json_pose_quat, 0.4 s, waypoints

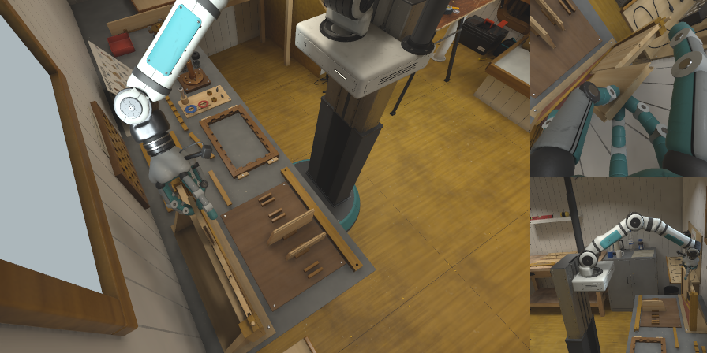R 700 271 412, -3 62 -79, 100 1 -3, 8, tips 0 -11 146, 89 -29 145, 7 10 146, -8 10 145, -89 -29 145. Base. Camera 688 615 993, -25 -48 -84, -86 51 -3
{"arm": {"position": [0.700, 0.271, 0.412], "rotation": [0.242, -0.670, -0.667, -0.221], "gripper": 0.008, "thumb": [0.000, -0.011, 0.146], "index": [0.089, -0.029, 0.145], "middle": [0.007, 0.010, 0.146], "ring": [-0.008, 0.010, 0.145], "little": [-0.089, -0.029, 0.145]}, "base": [0.000, 0.000, 0.000]}

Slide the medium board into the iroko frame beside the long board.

{"arm": {"position": [0.699, 0.271, 0.326], "rotation": [0.241, -0.670, -0.666, -0.221], "gripper": 0.021, "thumb": [0.000, 0.022, 0.118], "index": [0.090, -0.029, 0.145], "middle": [0.010, -0.015, 0.133], "ring": [-0.008, -0.013, 0.132], "little": [-0.090, -0.029, 0.145]}}
